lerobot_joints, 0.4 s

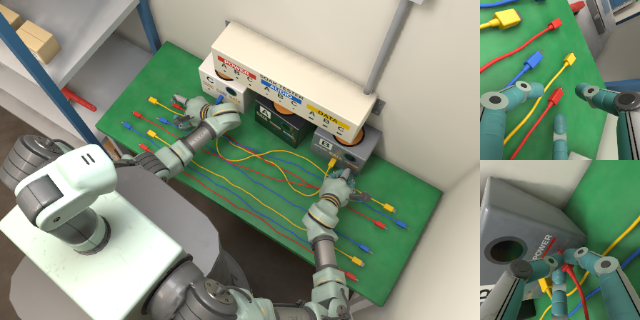R joints 28 36 -60 83 -6 -38 -97, 611 -225 58, 85 13 -51, -51 -7 -86, 3, tips 0 -2 145, 11 6 146, -12 6 147. L joints 24 -7 -4 62 -17 -121 -38, 469 327 45, -8 82 -57, -6 57 82, 44, tips 0 30 146, 26 -15 146, -26 -15 146. Torso joints 485. Base. Camera 60 -323 1372, 27 26 -93, 63 -77 -3
{"right_j1.pos": 27.7, "right_j2.pos": 35.7, "right_j3.pos": -59.5, "right_j4.pos": 83.3, "right_j5.pos": -5.7, "right_j6.pos": -37.8, "right_j7.pos": -97.3, "right_grip.pos": 2, "right_thumb_x.pos": 0.0, "right_thumb_y.pos": -2.4, "right_thumb_z.pos": 145.0, "right_index_x.pos": 10.9, "right_index_y.pos": 6.2, "right_index_z.pos": 146.3, "right_middle_x.pos": -11.9, "right_middle_y.pos": 5.9, "right_middle_z.pos": 147.0, "left_j1.pos": 23.6, "left_j2.pos": -7.0, "left_j3.pos": -3.9, "left_j4.pos": 62.0, "left_j5.pos": -17.5, "left_j6.pos": -120.5, "left_j7.pos": -38.0, "left_grip.pos": 31, "left_thumb_x.pos": 0.0, "left_thumb_y.pos": 29.6, "left_thumb_z.pos": 146.4, "left_index_x.pos": 26.1, "left_index_y.pos": -15.3, "left_index_z.pos": 146.3, "left_middle_x.pos": -25.5, "left_middle_y.pos": -14.8, "left_middle_z.pos": 146.1, "t1.pos": 485.2, "forward.pos": 0.0, "left.pos": 0.0, "turn_left.pos": 0.0}

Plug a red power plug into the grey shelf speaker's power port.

{"right_j1.pos": 28.2, "right_j2.pos": 35.0, "right_j3.pos": -59.4, "right_j4.pos": 81.9, "right_j5.pos": -6.4, "right_j6.pos": -36.8, "right_j7.pos": -97.3, "right_grip.pos": 4, "right_thumb_x.pos": 0.0, "right_thumb_y.pos": 8.6, "right_thumb_z.pos": 138.2, "right_index_x.pos": -9.7, "right_index_y.pos": -5.3, "right_index_z.pos": 132.8, "right_middle_x.pos": 11.9, "right_middle_y.pos": -5.5, "right_middle_z.pos": 131.2, "left_j1.pos": 23.8, "left_j2.pos": -7.0, "left_j3.pos": -3.9, "left_j4.pos": 61.7, "left_j5.pos": -17.5, "left_j6.pos": -120.4, "left_j7.pos": -37.9, "left_grip.pos": 31, "left_thumb_x.pos": 0.0, "left_thumb_y.pos": 29.7, "left_thumb_z.pos": 146.4, "left_index_x.pos": 26.7, "left_index_y.pos": -15.5, "left_index_z.pos": 146.2, "left_middle_x.pos": -26.0, "left_middle_y.pos": -15.1, "left_middle_z.pos": 146.0, "t1.pos": 485.2, "forward.pos": 0.0, "left.pos": 0.0, "turn_left.pos": 0.0}
